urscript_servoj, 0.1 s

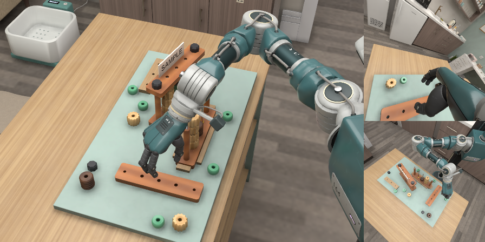R joints 74 79 -66 129 76 -66 29, 452 -217 167, 0 -1 -100, 92 40 -1, 54, tips 15 12 124, 24 81 126, 7 81 125, -10 40 66, -21 39 60. Torso joints 630. Base. Camera 553 494 1064, -14 -68 -72, -98 20 0
servoj([1.2954, 1.3798, -1.1485, 2.2578, 1.3230, -1.1533, 0.5042])
rq_move(111)
set_thumb([0.015, 0.012, 0.124])
set_index([0.024, 0.081, 0.126])
set_middle([0.007, 0.081, 0.125])
set_ring([-0.010, 0.040, 0.066])
set_little([-0.021, 0.039, 0.060])
set_torso([0.630])
set_base([0.000, 0.000, 0.0000])

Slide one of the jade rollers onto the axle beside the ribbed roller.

servoj([1.2431, 1.2395, -1.1881, 2.2165, 1.2075, -1.1250, 0.5284])
rq_move(112)
set_ring([-0.010, 0.041, 0.066])
set_base([0.000, 0.000, 0.0001])
